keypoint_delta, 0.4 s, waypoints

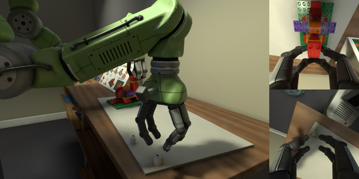R 62 203 370, 0 100 0, -81 0 59, 26, tips 18 -21 146, 18 21 147, -18 21 147, -18 -21 147. L 16 147 850, 12 99 7, -52 0 86, 25, tips 18 20 146, 18 -21 146, -18 -5 141, -18 5 141. Base. Camera 1018, 0 23 97, 100 0 0

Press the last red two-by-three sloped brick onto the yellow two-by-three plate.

R500500500497500503504500497t500500501i500500500m500500500r500500500 L502506502508500486492500512t500474488i500537482m500519490r500481490 B500500500
